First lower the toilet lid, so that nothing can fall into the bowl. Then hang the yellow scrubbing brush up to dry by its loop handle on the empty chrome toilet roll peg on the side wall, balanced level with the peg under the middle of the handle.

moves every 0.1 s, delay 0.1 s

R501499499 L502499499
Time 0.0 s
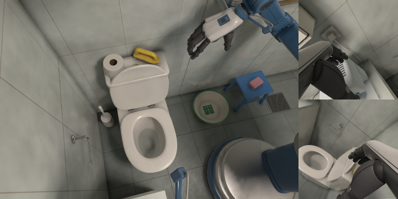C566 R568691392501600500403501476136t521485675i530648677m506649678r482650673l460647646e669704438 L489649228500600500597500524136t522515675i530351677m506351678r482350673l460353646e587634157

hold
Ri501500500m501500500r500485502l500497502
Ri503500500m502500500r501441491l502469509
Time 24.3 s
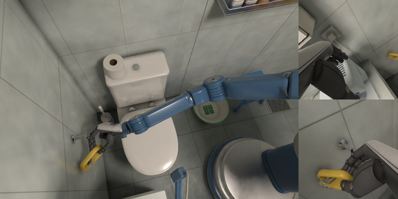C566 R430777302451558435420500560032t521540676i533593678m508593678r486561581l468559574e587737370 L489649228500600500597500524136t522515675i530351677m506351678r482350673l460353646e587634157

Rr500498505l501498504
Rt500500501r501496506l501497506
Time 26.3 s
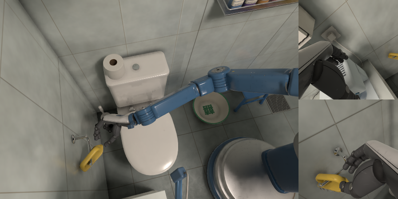C566 R443763313450558436421500561036t521538677i534595678m508595678r486557594l469556585e595736386 L489649228500600500597500524136t522515675i530351677m506351678r482350673l460353646e587634157

R528470513500499500500e513490528
R524473511e510489524
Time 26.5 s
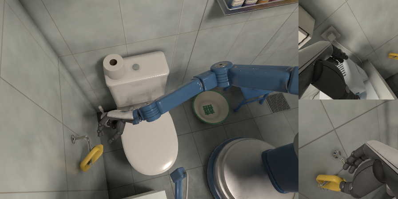C566 R448757316450558436421500561036t521538677i534595678m508595678r486557594l469556585e599734392 L490649228500600500597500524136t522515675i530351677m506351678r482350673l460353646e587634157

R518480508
R513485505
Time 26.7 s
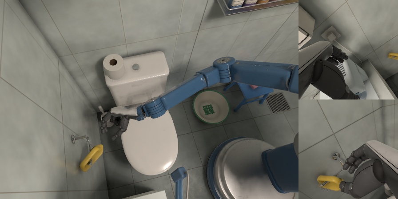C566 R452754318450558436421500561036t521538677i534595678m508595678r486557594l469556585e601732397 L490649228500600500597500524136t522515675i530351677m506351678r482350673l460353646e587634157

R507491502
hold
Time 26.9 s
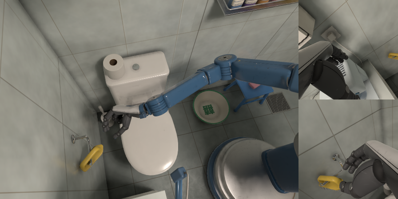C566 R453752318451558435421500561036t521538677i534595678m508595678r486557594l469556585e602731398 L489649228500600500597500524136t522515675i530351677m506351678r482350673l460353646e587634157

hold
hold
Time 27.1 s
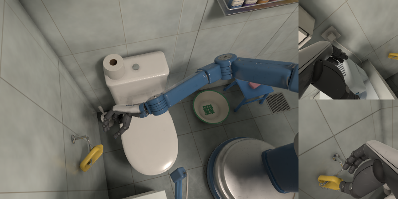C566 R453752318451558435420500560036t521538677i534595678m508595678r486557594l469556585e602731399 L489649228500600500597500524136t522515675i530351677m506351678r482350673l460353646e587634157

hold
hold
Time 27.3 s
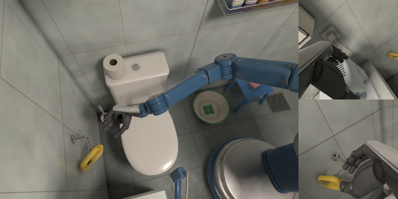C566 R453752318451558435420500560036t521538677i534595678m508595678r486557594l469556585e602731399 L489649228500600500597500524136t522515675i530351677m506351678r482350673l460353646e587634157

hold
hold
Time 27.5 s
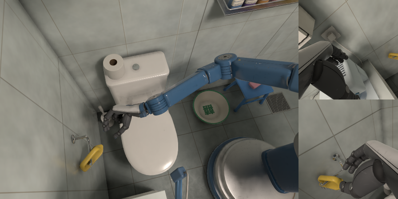C566 R453752318451558435420500560036t521538677i534595678m508595678r486557594l469556585e602731399 L489649228500600500597500524136t522515675i530351677m506351678r482350673l460353646e587634157

hold
hold
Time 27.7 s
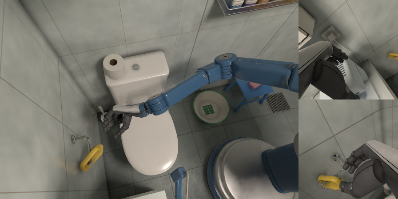C566 R453752318451558435420500560036t521538677i534595678m508595678r486557594l469556585e602731399 L489649228500600500597500524136t522515675i530351677m506351678r482350673l460353646e587634157

hold
hold
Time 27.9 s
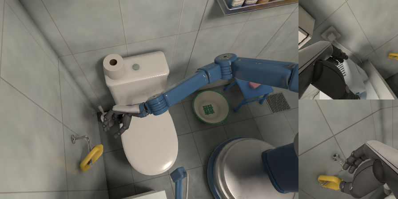C566 R453752318451558435420500560036t521538677i534595678m508595678r486557594l469556585e602731399 L489649228500600500597500524136t522515675i530351677m506351678r482350673l460353646e587634157

done
